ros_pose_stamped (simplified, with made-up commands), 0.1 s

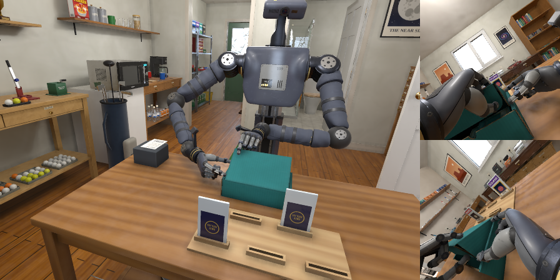R 507 -119 78, 2 100 -7, 100 -2 -4, 60, tips 15 -4 124, 15 99 125, 6 44 74, -10 40 66, -21 39 60. L 461 -77 117, 74 -19 -64, -64 10 -76, 22, tips 15 -21 124, 15 -73 125, 6 -44 69, -9 -40 62, -21 -40 56. Base. Camera 1274 31 477, -90 -26 -35, -29 96 3
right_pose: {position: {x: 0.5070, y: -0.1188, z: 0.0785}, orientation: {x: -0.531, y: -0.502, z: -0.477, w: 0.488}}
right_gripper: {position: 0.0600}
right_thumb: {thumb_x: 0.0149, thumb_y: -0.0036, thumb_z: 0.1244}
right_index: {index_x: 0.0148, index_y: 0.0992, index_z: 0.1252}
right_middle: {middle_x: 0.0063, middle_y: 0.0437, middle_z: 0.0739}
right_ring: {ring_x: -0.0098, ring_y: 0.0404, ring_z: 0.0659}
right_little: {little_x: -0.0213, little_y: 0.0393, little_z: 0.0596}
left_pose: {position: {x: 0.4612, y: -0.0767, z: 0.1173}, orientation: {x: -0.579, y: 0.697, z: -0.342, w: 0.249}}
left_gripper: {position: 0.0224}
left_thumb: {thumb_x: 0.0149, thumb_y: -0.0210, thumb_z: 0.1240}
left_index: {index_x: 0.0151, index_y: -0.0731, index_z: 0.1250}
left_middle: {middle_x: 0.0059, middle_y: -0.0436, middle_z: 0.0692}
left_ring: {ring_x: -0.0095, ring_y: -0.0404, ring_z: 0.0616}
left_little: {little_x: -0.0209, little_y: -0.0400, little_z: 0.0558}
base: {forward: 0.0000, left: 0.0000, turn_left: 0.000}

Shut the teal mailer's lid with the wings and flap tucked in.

right_pose: {position: {x: 0.5033, y: -0.1194, z: 0.0681}, orientation: {x: -0.544, y: -0.497, z: -0.459, w: 0.496}}
right_gripper: {position: 0.0452}
right_thumb: {thumb_x: 0.0147, thumb_y: -0.0036, thumb_z: 0.1243}
right_index: {index_x: 0.0068, index_y: 0.0863, index_z: 0.1261}
right_middle: {middle_x: 0.0062, middle_y: 0.0437, middle_z: 0.0738}
right_ring: {ring_x: -0.0099, ring_y: 0.0401, ring_z: 0.0658}
right_little: {little_x: -0.0206, little_y: 0.0393, little_z: 0.0594}
left_pose: {position: {x: 0.4570, y: -0.0767, z: 0.1092}, orientation: {x: -0.572, y: 0.689, z: -0.358, w: 0.266}}
left_gripper: {position: 0.0074}
left_thumb: {thumb_x: 0.0159, thumb_y: -0.0264, thumb_z: 0.1230}
left_index: {index_x: 0.0161, index_y: -0.0657, index_z: 0.1239}
left_middle: {middle_x: 0.0059, middle_y: -0.0436, middle_z: 0.0696}
left_ring: {ring_x: -0.0100, ring_y: -0.0408, ring_z: 0.0609}
left_little: {little_x: -0.0205, little_y: -0.0397, little_z: 0.0558}
base: {forward: 0.0001, left: 0.0000, turn_left: 0.000}
